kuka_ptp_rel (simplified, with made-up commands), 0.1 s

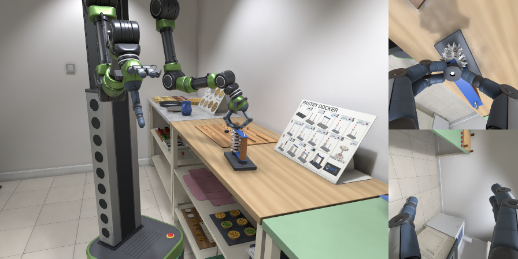R joints 35 9 121 0 -106 -1, 533 -537 375, 74 -50 -45, 37 -25 89, 126, tips 0 -75 146, 12 74 147, -12 74 147. L joints -15 5 96 -11 -63 -163, 552 118 151, 0 0 -100, 100 1 0, 22, tips 0 20 130, 12 -18 131, -12 -19 131. Torso joints 824. Base. Camera 966 -1069 482, -46 85 -26, 88 48 1

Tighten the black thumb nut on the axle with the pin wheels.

L: PTP_REL {A1 -1.51, A2 1.22, A3 -1.55, A4 -6.77, A5 -4.58, A6 12.09}
L: GRIP(27.8)
L: SET_thumb({thumb_x 0.0, thumb_y 1.4, thumb_z 0.2})
L: SET_index({index_x 0.0, index_y -1.7, index_z 0.1})
L: SET_middle({middle_x 0.0, middle_y -1.7, middle_z 0.1})
